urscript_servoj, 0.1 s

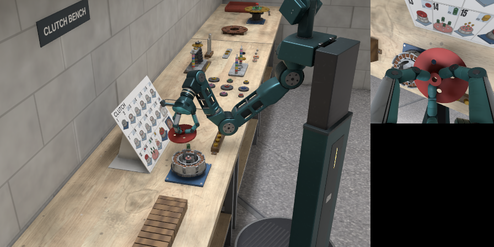R joints -44 43 113 46 -110 157, 342 402 990, -4 25 -97, 20 -95 -25, 23, tips 0 -13 136, 21 12 137, -19 11 136. Torso joints 564. Base. Camera -763 1592 1905, 59 -65 -47, -75 -67 -2
servoj([-0.7736, 0.7460, 1.9714, 0.8085, -1.9253, 2.7481])
rq_move(216)
set_thumb([0.000, -0.013, 0.136])
set_index([0.021, 0.012, 0.137])
set_middle([-0.019, 0.011, 0.136])
set_torso([0.564])
set_base([0.000, 0.000, 0.0000])

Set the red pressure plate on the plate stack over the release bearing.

servoj([-0.8956, 0.7570, 1.9320, 0.8007, -1.9197, 2.7180])
rq_move(241)
set_thumb([0.000, -0.006, 0.130])
set_index([0.007, 0.004, 0.128])
set_middle([-0.005, 0.003, 0.127])
